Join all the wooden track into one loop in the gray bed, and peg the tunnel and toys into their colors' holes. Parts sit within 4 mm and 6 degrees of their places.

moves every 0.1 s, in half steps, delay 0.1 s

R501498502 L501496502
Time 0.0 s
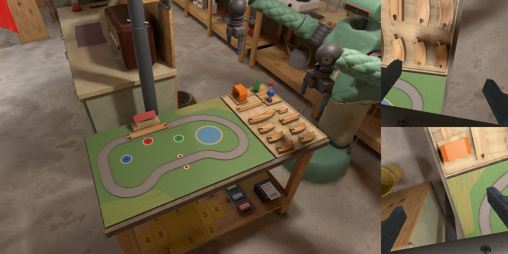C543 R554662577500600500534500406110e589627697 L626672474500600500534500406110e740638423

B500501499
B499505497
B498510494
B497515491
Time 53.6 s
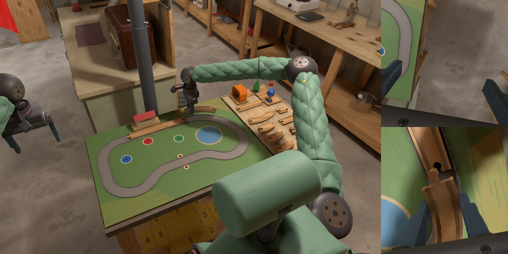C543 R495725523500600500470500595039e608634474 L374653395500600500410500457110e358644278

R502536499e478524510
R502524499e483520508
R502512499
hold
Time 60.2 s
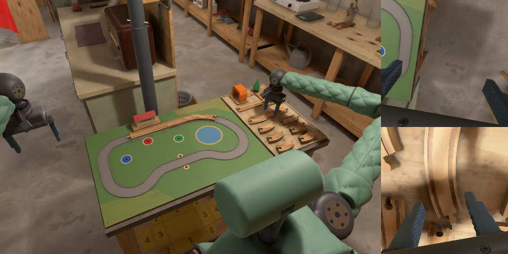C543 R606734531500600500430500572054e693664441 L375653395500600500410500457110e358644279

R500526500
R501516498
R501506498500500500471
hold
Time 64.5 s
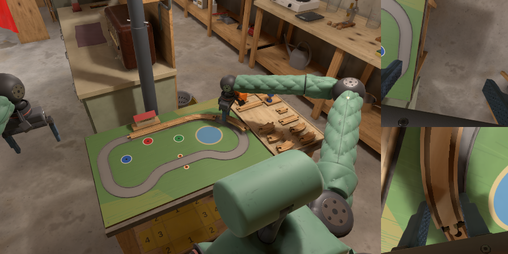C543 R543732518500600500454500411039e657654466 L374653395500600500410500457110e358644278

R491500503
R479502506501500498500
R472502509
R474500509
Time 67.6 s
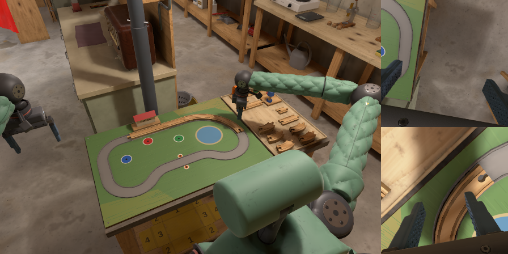C543 R563723513500600500499500400054e675657455 L374653395500600500410500457110e358644278

R632500464500432500500e595546424
R613500469500440500500e577538431
R591506475500452500500e553534447
R557516483501468498500
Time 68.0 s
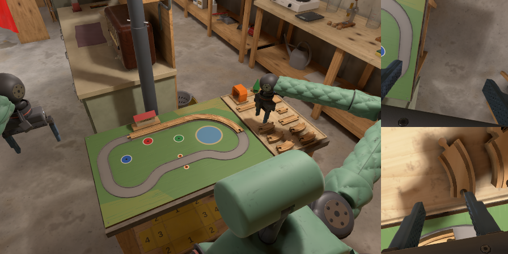C543 R590724505499600500546500411054e697666437 L375653395500600500410500457110e358644278

R532524491499484498500
R512520495498494499500
R503512497500498500500
hold
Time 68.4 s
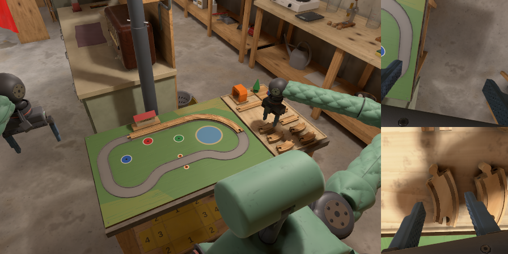C543 R598728503500600499559500419054e702670432 L374653395500600500410500457110e358644279

R499498498
hold
hold
hold
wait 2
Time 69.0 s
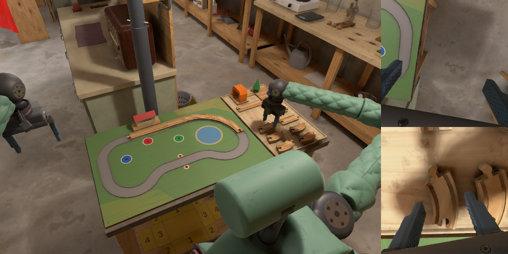C543 R598729503500600500559500420054e703671431 L375653395500600500410500457110e358644279

R498496499
hold
hold
hold
R503510497
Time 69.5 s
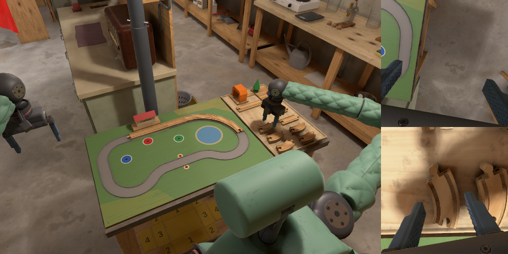C543 R598729503500600500559500420054e702670432 L374653395500600500410500457110e358644279

R503522497
R502528499
R501526498
R501518498
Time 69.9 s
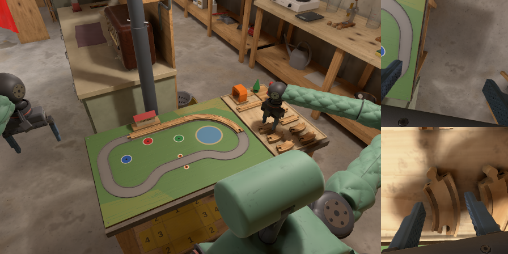C543 R598734503500600500559500420054e702672432 L375653395500600500410500457110e358644279

R501506498500500500471
hold
hold
hold
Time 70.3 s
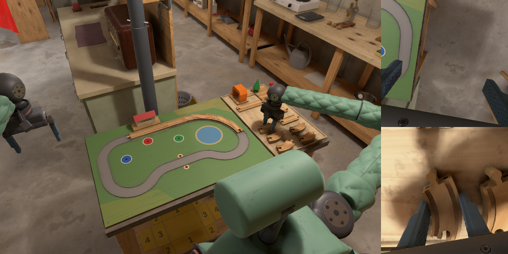C543 R598736503500600500559500420039e702672432 L375653395500600500410500457110e358644279

hold
R501492498
R501486498
R499472498500498500500
R495458496500494500500
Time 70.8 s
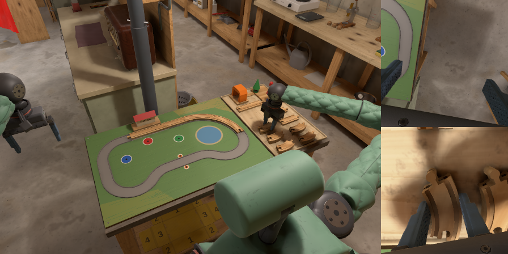C543 R598734503500600500560500420039e702672432 L375653395500600500410500457110e358644279

R482454491500484500500
R465460484500470500500e476476524
R443474473500450500500e467472534
R429486466500436500500e461474541
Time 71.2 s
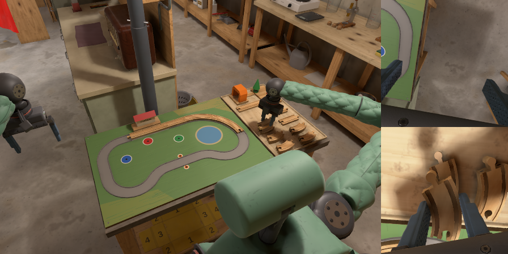C543 R593726501500600500572500431039e701669434 L375653395500600500410500457110e358644279

R418494461500426500500e450472548
R416496461500424500500
R418496461499424502500
R423498463499430502500
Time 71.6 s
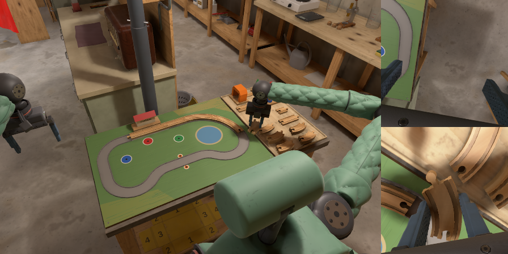C543 R575725493501600500598499478039e692664442 L374653395500600500410500457110e358644279

R441498472499446502500e456484537
R458498479499462502500e462484529
R479504487500478500500
R493512494502492501500
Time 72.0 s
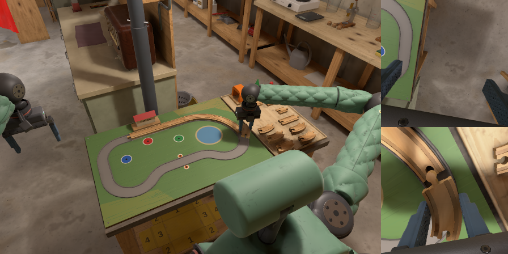C543 R563725488500600499599500515039e684660449 L374653395500600500410500457110e358644279

R501522498
R500528500
R502522501500500500500
R502512499
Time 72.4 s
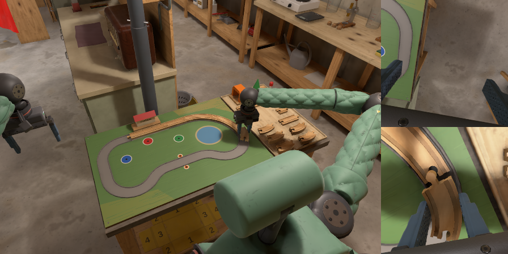C543 R563731488500600500599500517039e683662450 L374653395500600500410500457110e358644278

hold
R501500498
hold
hold
hold
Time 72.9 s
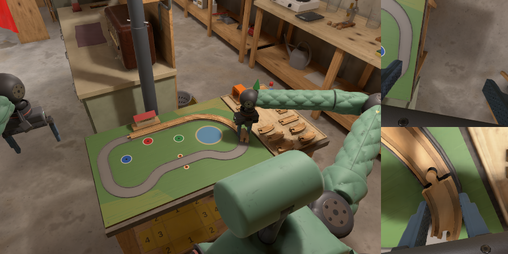C543 R563732488500600500599500517039e683662450 L374653395500600500410500457110e358644278

hold
hold
R504498499
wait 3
R500498500498498499500
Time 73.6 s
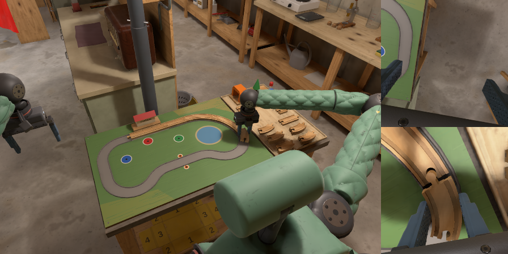C543 R563732488500600500599500517039e683663450 L374653395500600500410500457110e358644279

R500500500498498501500
R500502500
R501502498
R501504498
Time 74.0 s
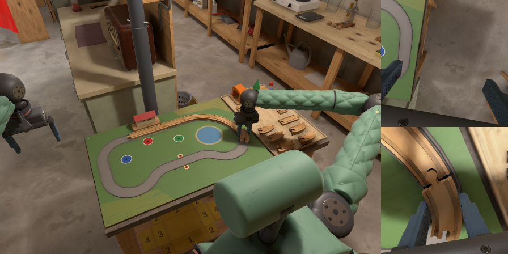C543 R563733488500600499598501518039e683663450 L374653395500600500410500457110e358644279

R501506498
R502510499
R502512499
R502514499
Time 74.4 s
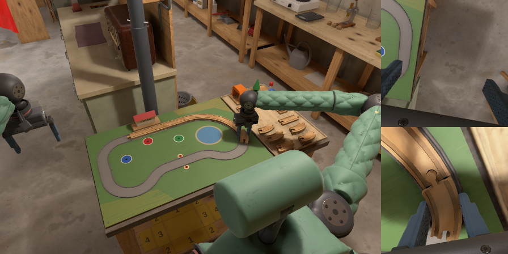C543 R563735488500600499598501518039e683663451 L374653395500600500410500457110e358644279

R500510500
R500504500
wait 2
R502500499500500500515
hold
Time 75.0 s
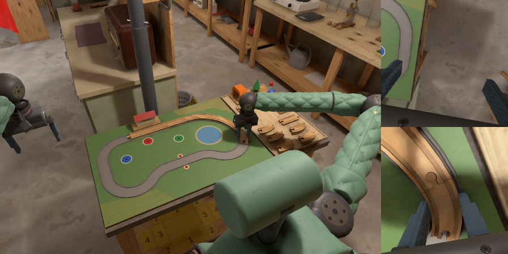C543 R563737488500600499598501518039e682664451 L374653395500600500410500457110e358644279

hold
hold
R502494499
R501490498
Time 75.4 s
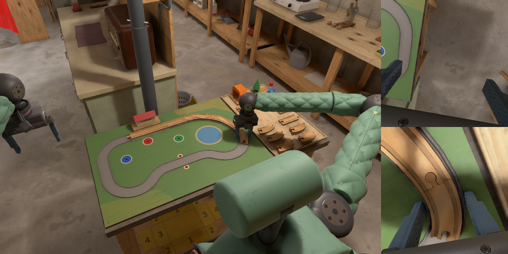C543 R563737488500600499598500518054e682664451 L374653395500600500410500457110e358644279

R501480498e493488504
R502466499e493484502
R513456498500508500500e504490495
R530454498500520500500e517494484
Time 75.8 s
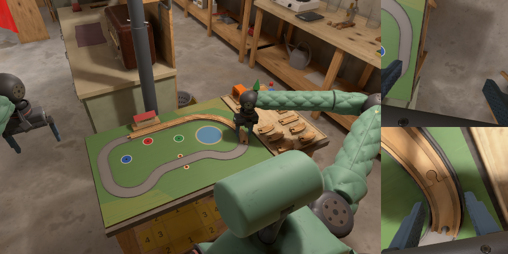C543 R563733488500600499598500518054e683662450 L374653395500600500410500457110e358644279

R552464499500538500500
R574480497500554500500
R593490496500566500500
R602496495501572498500
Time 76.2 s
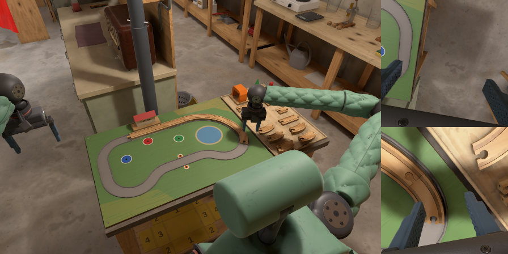C543 R573726488499600499600500491054e691664443 L374653395500600500410500457110e358644279

R600498494501574498500
R597498495500572500500
R589498495500564500500
R574498497501554498500
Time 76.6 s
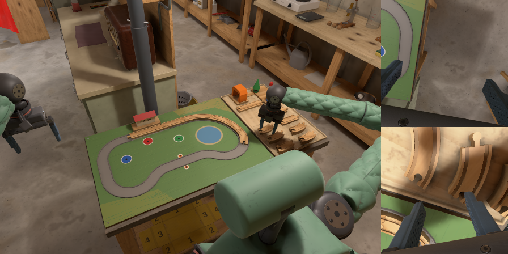C543 R594726487499600500581500442054e706673427 L374653395500600500410500457110e358644279

R553500497501538498500
R528506498500522500500
R511510499
R502510499
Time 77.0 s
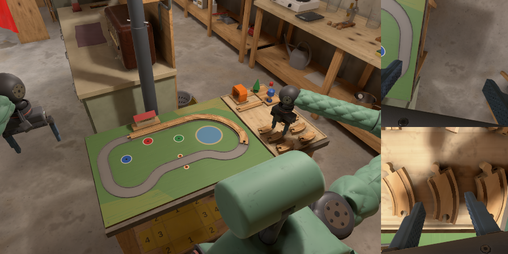C543 R606727486499600500560500420054e712678418 L375653395500600500410500457110e358644279

R501506498501500498500
hold
hold
hold
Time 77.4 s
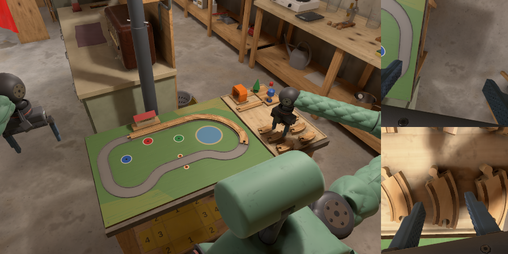C543 R606729486500600500560500420054e712679418 L375653395500600500410500457110e358644279

hold
hold
R499496498
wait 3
R501512498
